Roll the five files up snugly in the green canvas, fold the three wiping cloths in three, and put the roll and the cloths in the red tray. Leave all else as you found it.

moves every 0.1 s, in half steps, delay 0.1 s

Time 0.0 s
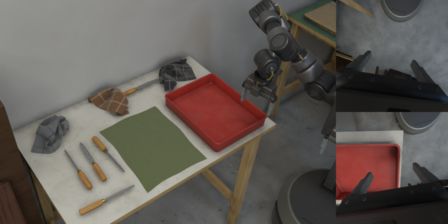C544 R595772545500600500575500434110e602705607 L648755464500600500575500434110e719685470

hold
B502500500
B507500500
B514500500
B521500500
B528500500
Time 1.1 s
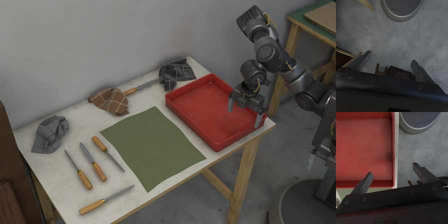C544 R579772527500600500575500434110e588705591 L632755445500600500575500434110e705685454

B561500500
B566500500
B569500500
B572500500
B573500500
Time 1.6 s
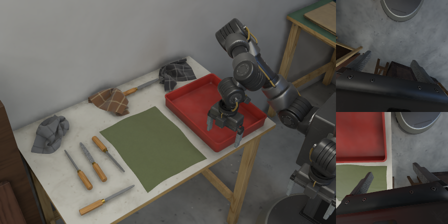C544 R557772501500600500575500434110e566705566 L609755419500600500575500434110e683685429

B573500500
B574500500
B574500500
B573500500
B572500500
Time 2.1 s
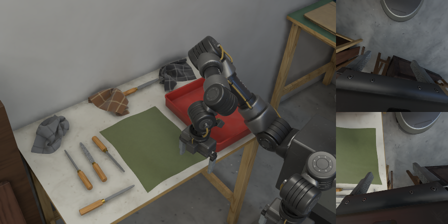C544 R531772471500600500575500434110e540705536 L583755389500600500575500434110e657685399

B569500500
B567500500
B563500500
B557500500
B553500499
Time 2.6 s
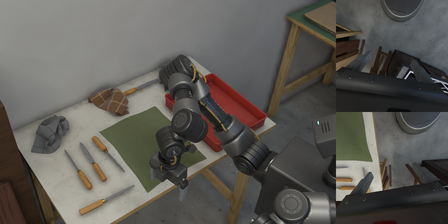C544 R507772444500600500575500434110e516705509 L560755362500600500575500434110e634685372

B548500499
B542500500
B536500500
B529500500
B522500500
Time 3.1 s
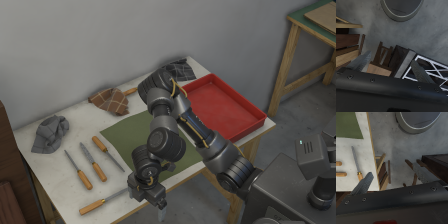C544 R492772427500600500575500434110e500705491 L545755345500600500575500434110e617685353

B516500500
B509500500
B503500499
B501500495
B502500488
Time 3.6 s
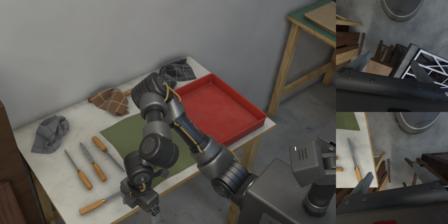C544 R489772423500600500575500434110e496705485 L541755341500600500575500434110e613685348

B503500481
B505500475
R500500502 B507500469
B508500463
B509499457
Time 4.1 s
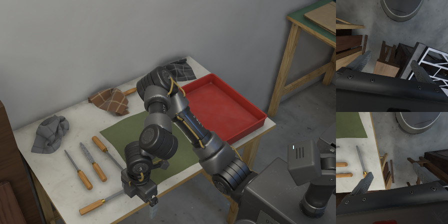C544 R488772433500600500569500428110e499705493 L532755347500600500569500428110e606685347

L500500502 B510499452
B512499446
B513499442
R500500502 B514499437
B514499433
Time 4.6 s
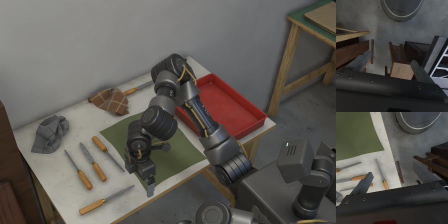C544 R487772454500600500554500416110e510705510 L515755361500600500554500416110e588685347

R502500502 L500500502 B515499430
B516499425
B517498421
B518498419
B518498419
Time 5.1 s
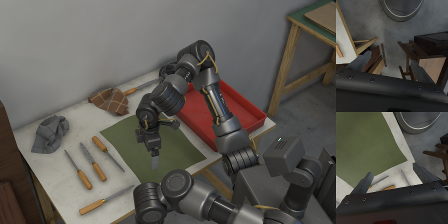C544 R495772484500600500529500404110e531705531 L495755387500600500529500404110e562686354

L500498500 B518498417
B518498414
B519498414
B519498414
B519498413
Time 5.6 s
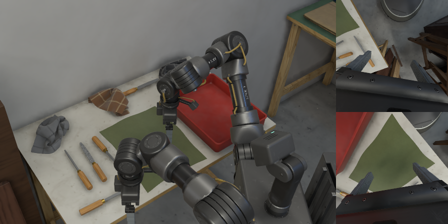C544 R512772514500600500498500400110e561705547 L483755422500600500498500400110e536686369

B518498414
B518498414
L502500500 B518498417
B518498418
B517498421
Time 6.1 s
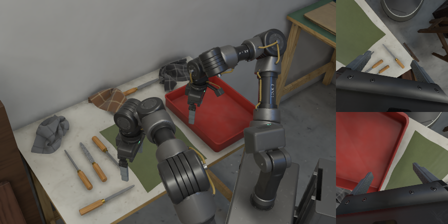C544 R539772537500600500466500406110e596705554 L482755459500600500466500406110e516686392

B516498425
B516498426
B515498430
B514498434
B513498440
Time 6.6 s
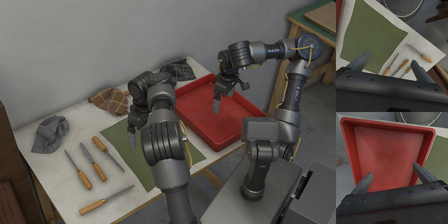C544 R566772550500600500442500419110e626705550 L490755490500600500442500419110e504686417

B512498444
L498498498 B511499448
R498500500 B509499453
L498500498 B508499458
B507499463
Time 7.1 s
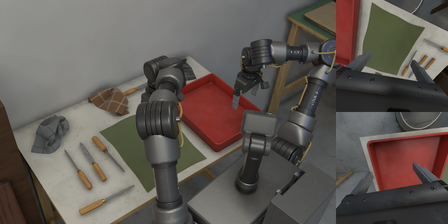C544 R587772554500600500427500431110e647705542 L501755510500600500427500431110e501685436

B506499470
B505499476
B504499482
R498498500 L498500498 B502499488
hold
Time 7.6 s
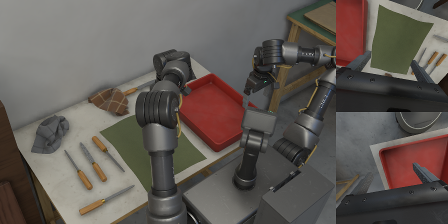C544 R597772554500600500421500438110e656705536 L507755518500600500421500438110e500685446

L498498498
hold
hold
hold
hold
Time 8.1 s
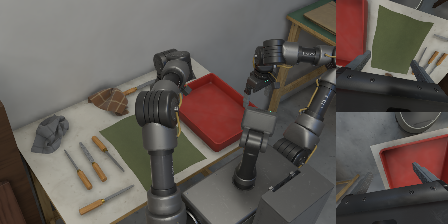C544 R597772554500600500421500438110e657705536 L507755518500600500421500438110e500685447

hold
L485500486500494500500 B500500500
L468500470500486500493
L448500449500478500500
L435502434500472500488
L429506425500466500500
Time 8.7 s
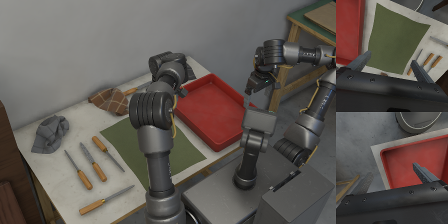C544 R598772554500600500421500439110e657705536 L502755513500600500427500432110e495684442

L429508425500466500496
L429512425500464500500
L431514423500464500494
L433516424498464500500e423512440
L437520424498462500495e416524446
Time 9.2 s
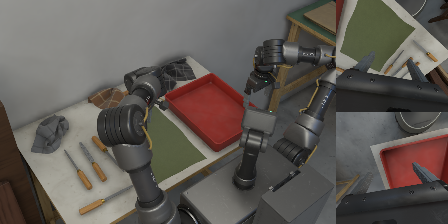C544 R598772554500600500421500439110e657705536 L484758494500600501451501413088e477682425

L439524427498462500500e411536449
L442526428500462502495e424534446
L446526429500462502500e441528442
L450528431500462500495e452522440
L453530434498462500500e457524443
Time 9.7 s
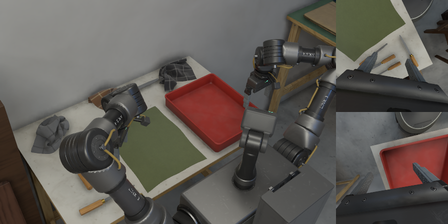C544 R597772554500600500421500439110e657705536 L468763475500600501482501402078e457689410

L456532439498462500494e462526449
L461534444498462500500e466528451
L465534447500462500495
L468536450500462502500
L471536455500464500495
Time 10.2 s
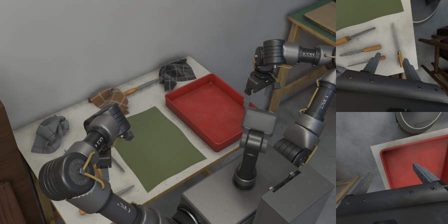C544 R597772554500600500421500439110e657705536 L458772460500600500516500401062e447696396

L476536462498464500500
L479538467500462500494
L484538472500462500500
L487538477500464500494
L490540481500478500500e486518491
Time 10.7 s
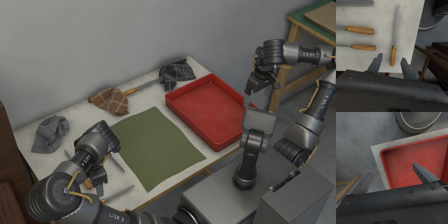C544 R597772554500600500421500439110e657705536 L452781450500600501547500412051e440704388

L493540486
L497526493500498500500
hold
hold
hold
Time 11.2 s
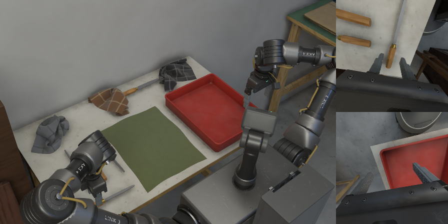C544 R597772554500600500421500439110e657705536 L450789447501600500556500417045e437708386

hold
L500508500500500500503
L500518500500500500495
L500528500
L500536500500502500489
L500540500
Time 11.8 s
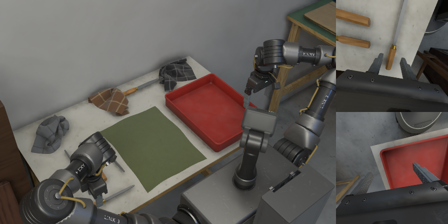C544 R597772554500600500421500439110e657705536 L450792447500600500556500417041e436709387

L500540500500500500500
L500532500
L500522500
L500510500
L500502500500500500503
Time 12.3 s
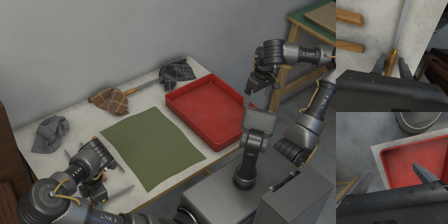C544 R597772554500600500421500439110e657705536 L450801447500600500556500417037e432713390

L500500500
L500500500500500500460
hold
hold
hold
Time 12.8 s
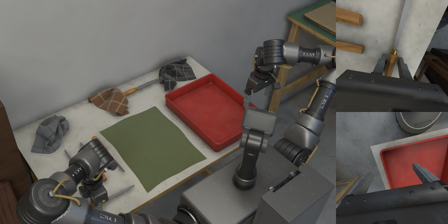C544 R597772554500600500421500439110e657705536 L450801447500600500556500417026e432714390

hold
hold
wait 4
R487498503500508500497 L502478502
R472494508502516502491 L505456507e522472495
R452492514503526503500 L513434523500498500500
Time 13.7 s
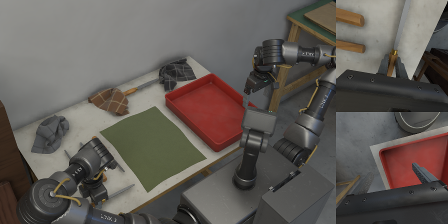C544 R596772554500600500419500441101e656704536 L450798448500600500556500417019e432713390

R439490517503534503495 L523426542
R430490519502536502500 L534432561500498500500
R426492518501536504494 L541448573500498500500
R439494515503530505500e451512536 L544466578500498500500e537462574
R467496509502518502500e474522535 L546476576e536468576
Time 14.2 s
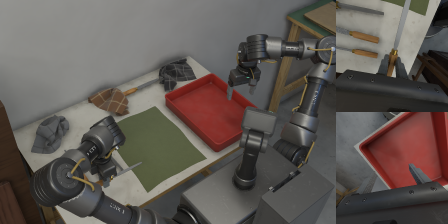C544 R580769559498600502406499467090e643700539 L458783461500600500557500418019e441702398

L535486555
L519492527
hold
hold
hold
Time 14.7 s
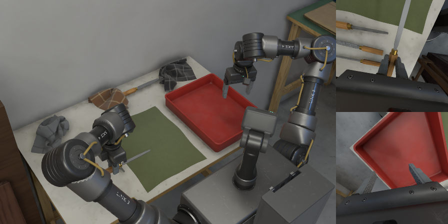C544 R577769559498600503404499472090e639702543 L463780470500600500558500418019e446697410

R489500504500492500503e491490494 L511500515
R476498507502482500495e478480487 L524500532
R457494509504472501500e463478490 L535500553500498500500
R446494512504466501489e453482498 L544502567
R441494516504462501500e447486500 L553506573
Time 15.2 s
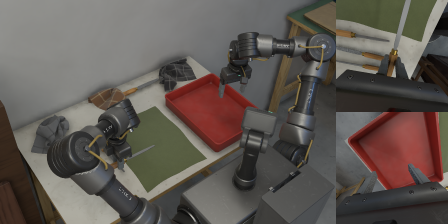C544 R573769560497600504408499462086e635699542 L467781476500600500558500419019e449697416

R441498516504462501497e444488502 L557508576
R440498513504462501500 L556510572502498500500
R440496513504460499496 L556512572
R440498513504460499500 L556520570500498500500
R440500511504462499497 L555524566500498500500
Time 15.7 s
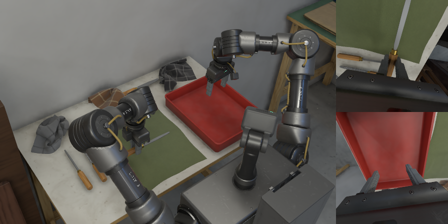C544 R556768564496600506428501430074e621696542 L482783496500600500559500420019e458697436

R440500511504462501500 L546522551
R440500511504462501497 L531516534
R439500509504460499500 L515510516
R437502508506460499496e441496487 L505504505
R439504509506462499500e444496485 L500500500
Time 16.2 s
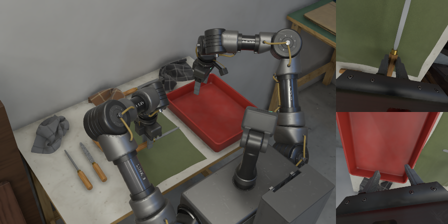C544 R540768567494600507457504410064e606696541 L491788506500600500560500420019e465700449

R441504509506462499497e445502490
R441504509504462499500e445512500
R441506509504462499496e444516502
R439508509506462499500
R439508507506462499497
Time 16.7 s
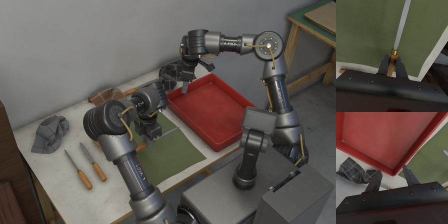C544 R525769570493599509489508401057e591697539 L491788506500600500560500420019e465700449

R439508507507462497500e440520493
R439510507507462497496
R439512507507462497500
R439512505507462497497
R439512505507462497500e440526486
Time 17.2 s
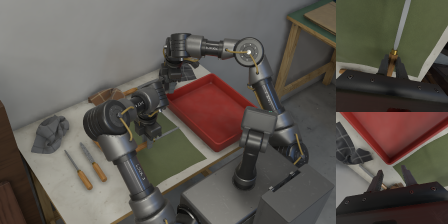C544 R509772572492599512523514404047e576701536 L491788506500600500560500420019e465700449

R439512505507462497496e439534488
R439514505505462497500
R440516503505462497500
R452512502506470499500
R465508500504478499500
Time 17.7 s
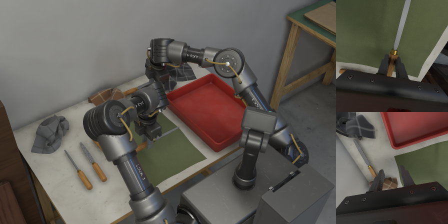C544 R494775572490599513554516417043e560709532 L491788506500600500560500420019e465700449

R483502502
R494500501502496500503
R500500500
hold
R500500500500500500496
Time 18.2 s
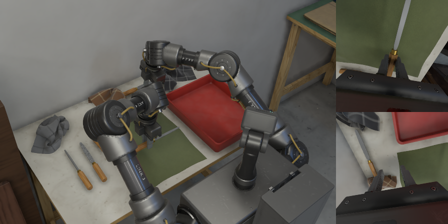C544 R491776573489598515560518422046e556711530 L491788506500600500560500420019e465700449

R500500500
hold
hold
B501500500
B510500500
B525500500
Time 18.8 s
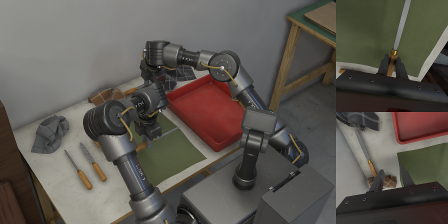C544 R491776573489598515560518422042e556711530 L491788506500600500560500420019e465700449

B538500501
B542500502
B538500501
B525500501
hold
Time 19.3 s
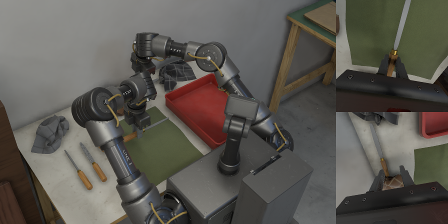C544 R480777587490598514560517422042e545711543 L480788521500600500560500420019e455700463

hold
hold
hold
hold
hold
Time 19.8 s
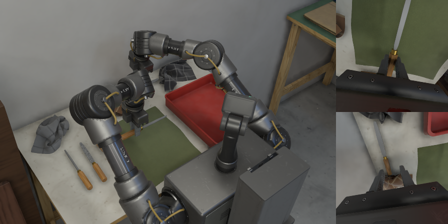C544 R478776588489598515560518422042e543711545 L479788522500600500560500420019e453700465

hold
R493508503 L502506498
R485522511500500500503e476530505 L502518500
R476540517 L500530502
R473552521500500500496 L500538502
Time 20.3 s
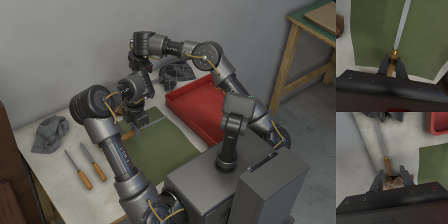C544 R477778589489598514560518422042e541713546 L479789522500600500560500420019e453701466

R473558519 L502540500
R478560518500502500495 L502540500
R482560516 L502532500
R484560515 L500522500
R490550510 L500510500
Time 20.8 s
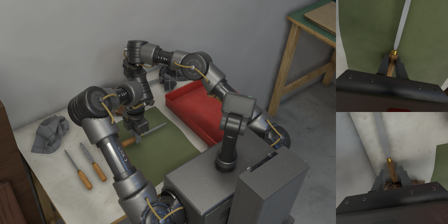C544 R471792594490599514559517421036e534726548 L479799522500600500560500420019e450706470

R495536505
R500518502
hold
L500500500
R500502500500500500464 L500500500500500500515
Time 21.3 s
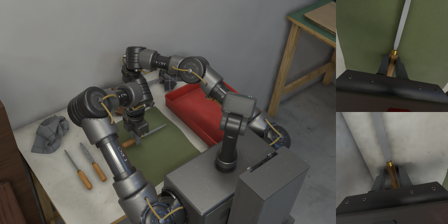C544 R470800595490598514559518421036e532731549 L479800522500600500560500420019e450707470

L500500500500500500513
hold
hold
hold
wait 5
R505496503 L498482500
